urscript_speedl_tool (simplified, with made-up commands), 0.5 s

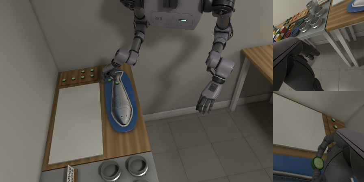R -252 927 1114, 0 100 -8, -96 2 28, 13, tips 15 26 108, 22 63 109, 5 44 68, -12 41 61, -27 39 55. L 305 877 817, 0 100 0, 73 0 69, 96, tips 15 12 123, 26 -105 124, 5 -106 125, -16 -106 122, -40 -102 103. Base. Camera 1027, -5 68 73, 100 8 0

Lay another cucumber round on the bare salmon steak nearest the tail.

right: speedl(in_tool([-0.025, -0.073, -0.002, 0.05, 0.00, -0.42]), a=5)
right: rq_move(226)
right: set_thumb([0.000, 0.000, 0.000])
right: set_index([0.000, 0.000, 0.000])
right: set_middle([0.000, 0.000, 0.000])
right: set_ring([0.000, 0.000, 0.000])
right: set_little([0.000, 0.000, 0.000])
left: speedl(in_tool([0.000, 0.000, 0.000, 0.00, 0.00, 0.00]), a=5)
left: rq_move(0)
left: set_thumb([0.000, 0.000, 0.000])
left: set_index([0.000, 0.000, 0.000])
left: set_middle([0.000, 0.000, 0.000])
left: set_ring([0.000, 0.000, 0.000])
left: set_little([0.000, 0.000, 0.000])
set_base([0.000, 0.000, 0.000])
